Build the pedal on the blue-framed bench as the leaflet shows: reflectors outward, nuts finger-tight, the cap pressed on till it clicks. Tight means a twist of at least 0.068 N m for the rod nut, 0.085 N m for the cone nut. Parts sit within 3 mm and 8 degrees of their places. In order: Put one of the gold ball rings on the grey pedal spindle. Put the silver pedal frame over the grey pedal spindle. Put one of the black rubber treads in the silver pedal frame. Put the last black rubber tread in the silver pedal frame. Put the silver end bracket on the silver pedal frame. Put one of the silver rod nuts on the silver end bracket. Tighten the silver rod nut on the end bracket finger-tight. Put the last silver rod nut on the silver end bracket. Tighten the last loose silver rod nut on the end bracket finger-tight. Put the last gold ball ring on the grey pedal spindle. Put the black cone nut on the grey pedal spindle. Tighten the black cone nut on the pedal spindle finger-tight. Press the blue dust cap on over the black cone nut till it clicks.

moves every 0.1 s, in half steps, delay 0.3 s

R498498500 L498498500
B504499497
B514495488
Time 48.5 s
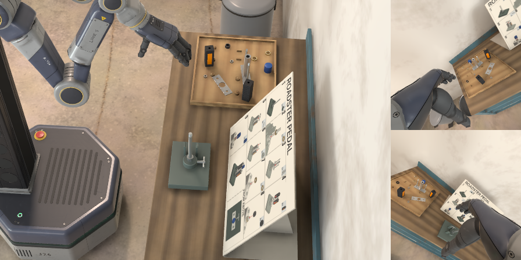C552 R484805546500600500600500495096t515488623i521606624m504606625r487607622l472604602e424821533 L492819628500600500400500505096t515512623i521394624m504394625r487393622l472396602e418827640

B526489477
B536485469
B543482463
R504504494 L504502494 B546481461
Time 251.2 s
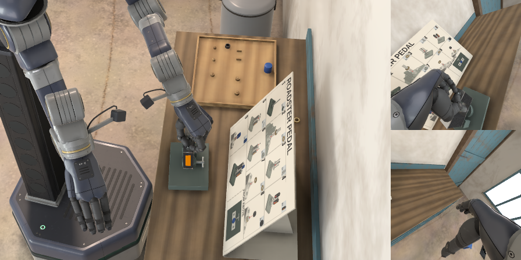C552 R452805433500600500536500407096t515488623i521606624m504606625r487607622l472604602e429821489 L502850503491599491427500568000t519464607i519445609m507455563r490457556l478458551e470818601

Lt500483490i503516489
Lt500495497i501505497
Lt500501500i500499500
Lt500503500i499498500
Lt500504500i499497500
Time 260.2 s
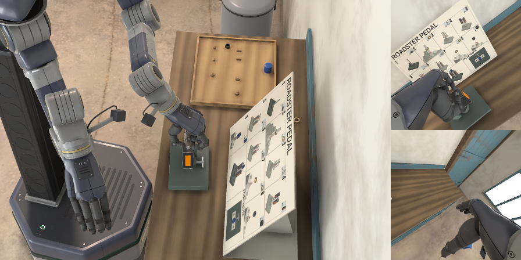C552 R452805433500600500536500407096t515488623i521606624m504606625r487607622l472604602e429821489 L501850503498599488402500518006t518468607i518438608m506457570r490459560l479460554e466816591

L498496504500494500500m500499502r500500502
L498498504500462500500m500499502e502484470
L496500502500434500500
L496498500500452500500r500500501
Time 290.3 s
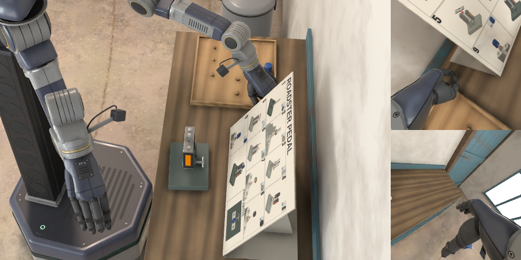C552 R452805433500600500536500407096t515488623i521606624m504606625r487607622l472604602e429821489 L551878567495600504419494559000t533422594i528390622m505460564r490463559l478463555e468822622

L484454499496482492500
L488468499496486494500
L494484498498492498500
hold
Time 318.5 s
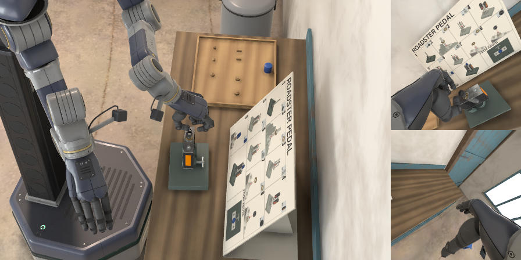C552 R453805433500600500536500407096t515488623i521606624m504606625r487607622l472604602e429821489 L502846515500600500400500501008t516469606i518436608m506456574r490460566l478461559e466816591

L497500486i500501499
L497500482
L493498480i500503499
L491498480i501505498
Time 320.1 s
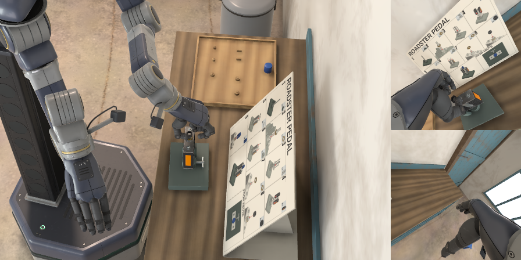C552 R452805432500600500536500407096t515488623i521606624m504606625r487607622l472604602e429821489 L504846509500600500400500501011t520472607i518435607m506456574r490460566l478461559e466813586

L511500525t493496498
L509500520t495495497
L499500510t498495497
L478498503t501499499
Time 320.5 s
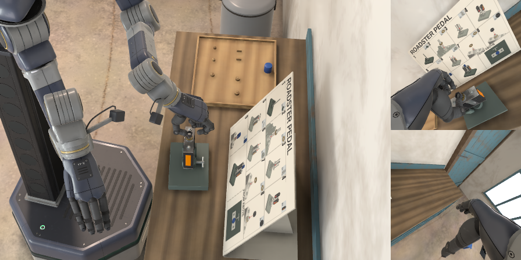C552 R452805433500600500536500407096t515488623i521606624m504606625r487607622l472604602e429821489 L503846513500600500400500502013t518474608i518435607m506456574r490460566l478461559e466815589

L460496500t502501500
L462496496t503502501
L478498493
L491498490
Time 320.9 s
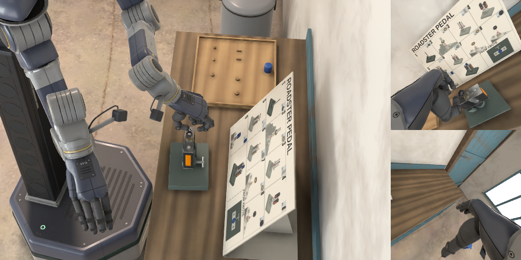C552 R453805433500600500536500407096t515488623i521606624m504606625r487607622l472604602e429821489 L501846514500600500400500501009t516470605i518435607m506456574r490460566l478461559e464817590

L497500486i500502500
L497500482
L493500478i501504499
L491500480i501505499
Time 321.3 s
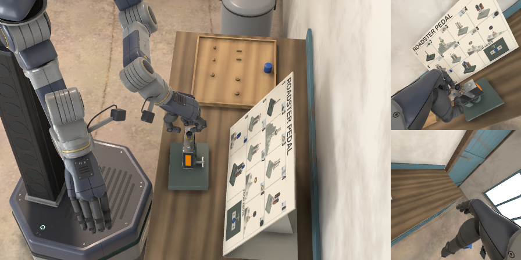C552 R453805433500600500536500407096t515488623i521606624m504606625r487607622l472604602e429821489 L498845513501600500400501500012t518471606i517432608m506456574r490460566l478461559e464816588

L489500485i501507498
L491500490i501508498
L500498496i501508497
L516498501i501506498
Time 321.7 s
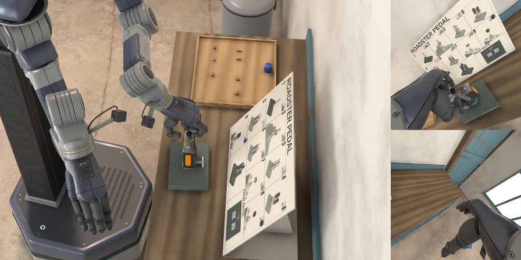C552 R453805433500600500536500407096t515488623i521606624m504606625r487607622l472604602e429821489 L498846509501600500400501501013t518471606i517431609m506456574r490460566l478461559e464814586

L534500504i500502499
L534500508i500498501
L521500513i499496501
L507498516
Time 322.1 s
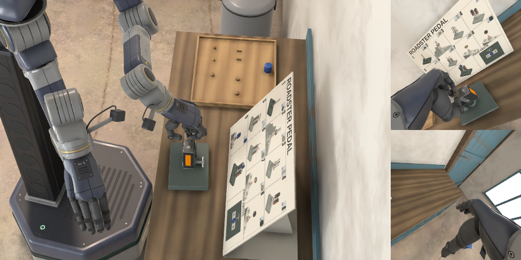C552 R452805433500600500536500407096t515488623i521606624m504606625r487607622l472604602e429821489 L500846507500600500400500501008t518471606i518439607m506456574r490460566l478461559e465813584

L501498518e507504514
L501500522t497498499
L503502526t495498499
L506502528t493497499
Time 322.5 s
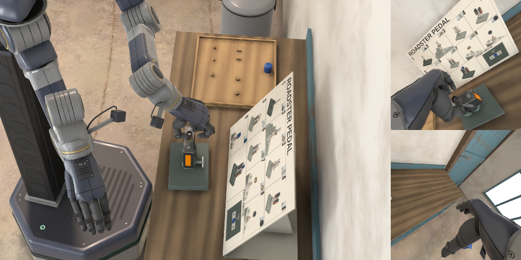C552 R452805432500600500536500407096t515488623i521606624m504606625r487607622l472604602e429821489 L504846509500600500400500501011t521472607i518436608m506456574r490460566l478461559e466813586

L510502530
L509502524t492495497
L503500514t496495497
L488500497t500499499
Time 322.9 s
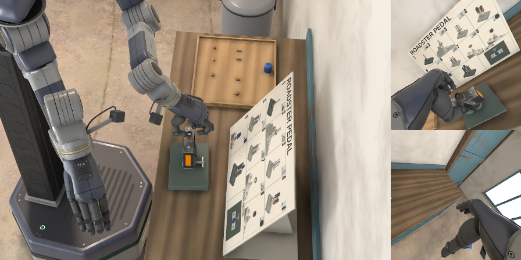C552 R452805433500600500536500407096t515488623i521606624m504606625r487607622l472604602e429821489 L503846513500600500400500501013t517474608i518435608m506456574r490460566l478461559e466815590

L477498481t503501500
L479496479t503501501
L489496489t504501501
hold
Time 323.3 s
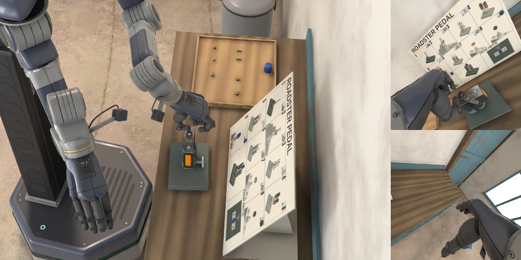C552 R453805433500600500536500407096t515488623i521606624m504606625r487607622l472604602e429821489 L503846514500600500400500501009t514470606i518435608m506456574r490460566l478461559e466816590

hold
hold
hold
L487500515
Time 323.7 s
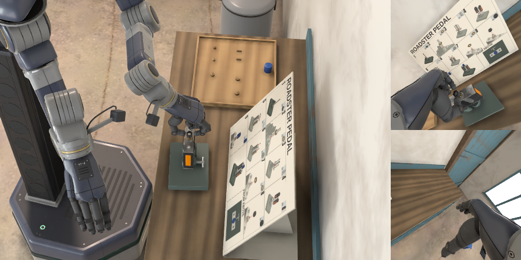C552 R452805433500600500536500407096t515488623i521606624m504606625r487607622l472604602e429821489 L501846511500600500400500501010t518471606i518435608m506456574r490460566l478461559e466815588

L477502523
L481502513
L488500497
L493498488
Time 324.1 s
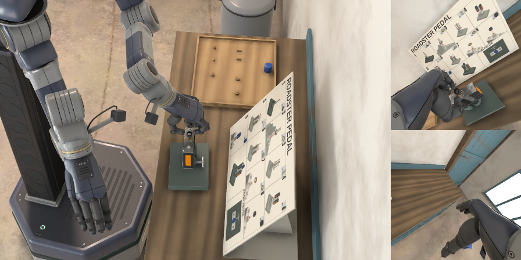C552 R452805433500600500536500407096t515488623i521606624m504606625r487607622l472604602e429821489 L500846513500600500400500501010t518471606i517435608m506456574r490460566l478461559e465815589

L497498484
L495498480
L493498480i501504499
L489498481i501506498
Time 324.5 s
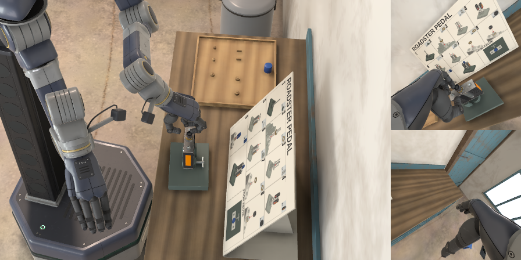C552 R452805433500600500536500407096t515488623i521606624m504606625r487607622l472604602e429821489 L498846513501600500400501500011t518471606i517432609m506456574r490460566l478461559e464816589

L489500485
L496498492t499500500i501508497
L506498498i501507497
L524498503i501504498
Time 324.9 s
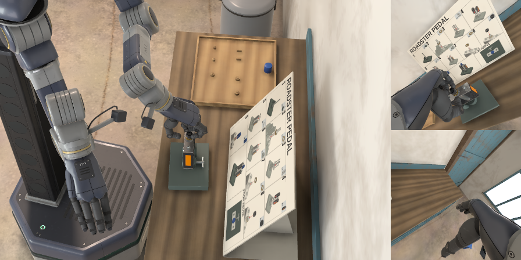C552 R452805432500600500536500407096t515488623i521606624m504606625r487607622l472604602e429821489 L498846508500600500400500501012t518471606i517432609m506456574r490460566l478461559e464814585

L536500506i500501500
L529502510i499498501
L513500513i499497502
L503498518
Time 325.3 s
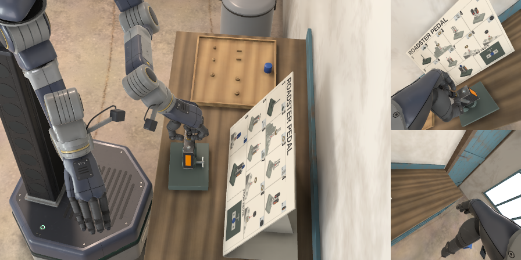C552 R452805433500600500536500407096t515488623i521606624m504606625r487607622l472604602e429821489 L502846508500600500400500501008t517471606i518439606m506456574r490460566l478461559e466813585

L501498522500500500500
L503500524t497498499i500499500
L505500526t495498499
L510500528t494497498
